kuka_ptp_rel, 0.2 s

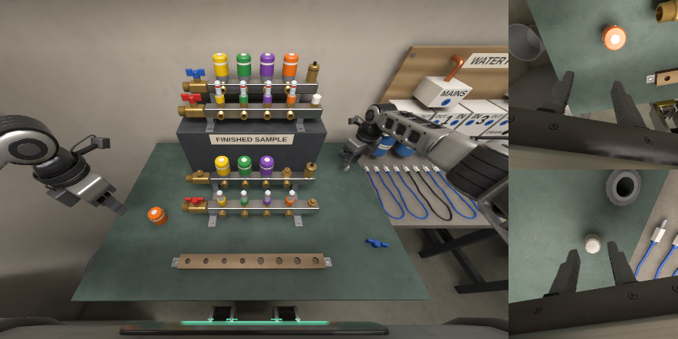R joints 66 36 -74 43 76 -77 -19, 562 -374 843, 0 0 -100, 42 -91 0, 38. L joints 94 86 -106 126 83 -80 15, 318 352 953, 0 0 -100, -42 -91 0, 51. Torso joints 463. Base. Head 0 50. Camera 117 0 1331, 64 0 -77, 0 -100 0

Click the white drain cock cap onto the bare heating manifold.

R: PTP_REL {A1 -0.04, A2 -0.21, A3 0.00, A4 -0.39, A5 0.00, A6 0.14, A7 -0.18}
